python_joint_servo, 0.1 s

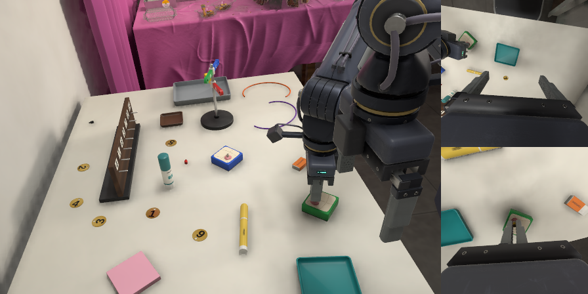R joints 44 38 55 114 -60 63 -118, 411 -233 50, 0 -1 -100, -29 -96 0, 6. L joints -40 33 -4 75 -14 85 39, 446 -6 269, 0 0 -100, 0 100 0, 110. Torso joints 424. Base. Camera 644 296 598, -7 -80 -59, -99 14 -8
right.servo_j([0.760, 0.669, 0.968, 1.989, -1.056, 1.104, -2.061])
right.gripper.move(0.006)
left.servo_j([-0.691, 0.574, -0.072, 1.301, -0.244, 1.481, 0.674])
left.gripper.move(0.110)
torso.move(0.424)
base.move(0.000, 0.000, 0.000)

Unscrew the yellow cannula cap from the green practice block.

right.servo_j([0.793, 0.698, 1.017, 1.991, -1.087, 1.133, -2.417])
right.gripper.move(0.021)
